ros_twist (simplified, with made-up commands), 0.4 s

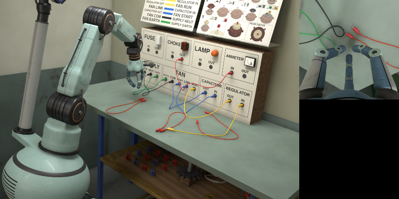R 497 168 88, 20 2 -98, -98 -9 -20, 19, tips 0 -18 146, 15 9 146, -15 8 146. Base. Camera -693 -1108 630, 67 66 -34, 72 -69 7

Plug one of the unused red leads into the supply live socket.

twist: {linear: {x: 0.004, y: 0.003, z: -0.094}, angular: {x: 0.00, y: 0.00, z: 0.00}}
gripper: {position: 0.020}
thumb: {thumb_x: 0.000, thumb_y: 0.000, thumb_z: 0.000}
index: {index_x: 0.000, index_y: 0.000, index_z: 0.000}
middle: {middle_x: 0.000, middle_y: 0.000, middle_z: 0.000}
cmd_vel: {linear: {x: 0.000, y: 0.000}, angular: {z: 0.000}}
